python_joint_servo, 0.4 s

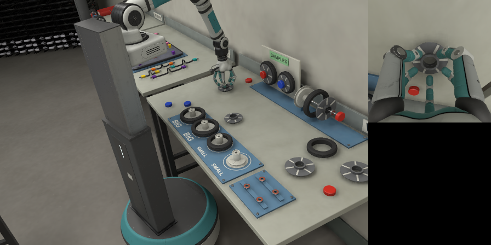R joints -1 74 85 0 21 -39, 592 7 43, 0 0 -100, 76 65 0, 60, tips 0 -38 146, 36 -12 146, 22 31 146, -22 31 146, -36 -11 147. Torso joints 932. Base. Camera -636 -1384 957, 46 72 -53, 77 -61 -17
arm.servo_j([-0.012, 1.290, 1.489, -0.007, 0.362, -0.684])
arm.gripper.move(0.060)
arm.move_thumb(0.000, -0.038, 0.146)
arm.move_index(0.036, -0.012, 0.146)
arm.move_middle(0.022, 0.031, 0.146)
arm.move_ring(-0.022, 0.031, 0.146)
arm.move_little(-0.036, -0.011, 0.147)
torso.move(0.932)
base.move(0.000, 0.000, 0.000)

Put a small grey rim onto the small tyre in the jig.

arm.servo_j([-0.012, 1.329, 1.455, -0.007, 0.355, -0.684])
arm.gripper.move(0.046)
arm.move_thumb(0.000, -0.030, 0.146)
arm.move_index(0.028, -0.009, 0.146)
arm.move_middle(0.017, 0.024, 0.146)
arm.move_ring(-0.017, 0.024, 0.146)
arm.move_little(-0.028, -0.008, 0.147)
